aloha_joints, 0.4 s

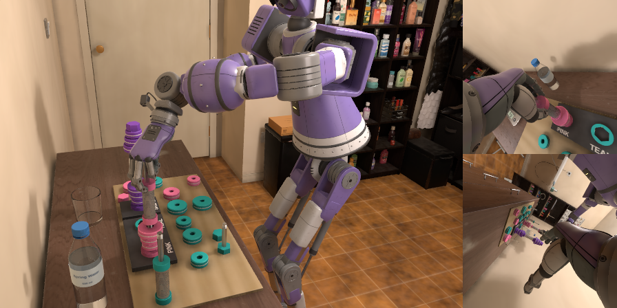R joints -42 56 38 107 -21 59 -14, 329 -352 204, 94 30 -15, -30 95 0, 96, tips 15 -12 123, 21 106 124, 4 106 125, -13 107 122. L joints 117 49 -109 93 57 -80 98, 577 304 223, 0 0 -100, -69 -73 0, 27, tips 15 -26 124, 23 -67 125, 5 -68 125, -10 -43 56. Torso joints 486. Base. Camera 666 1133 677, -30 -85 -42, -95 32 3
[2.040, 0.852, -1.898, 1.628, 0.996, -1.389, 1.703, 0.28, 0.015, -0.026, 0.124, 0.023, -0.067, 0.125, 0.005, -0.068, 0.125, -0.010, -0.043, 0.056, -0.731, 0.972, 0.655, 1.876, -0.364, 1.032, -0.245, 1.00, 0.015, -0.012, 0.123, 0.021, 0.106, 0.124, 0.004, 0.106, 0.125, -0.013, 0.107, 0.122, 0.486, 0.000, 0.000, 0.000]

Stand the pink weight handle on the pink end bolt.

[2.028, 0.848, -1.898, 1.622, 0.988, -1.381, 1.707, 0.13, 0.018, -0.060, 0.111, 0.022, -0.051, 0.119, 0.005, -0.049, 0.117, -0.010, -0.044, 0.056, -0.731, 0.972, 0.654, 1.876, -0.364, 1.033, -0.246, 1.00, 0.015, -0.012, 0.123, 0.021, 0.106, 0.124, 0.004, 0.106, 0.125, -0.013, 0.107, 0.122, 0.486, 0.000, 0.000, 0.000]
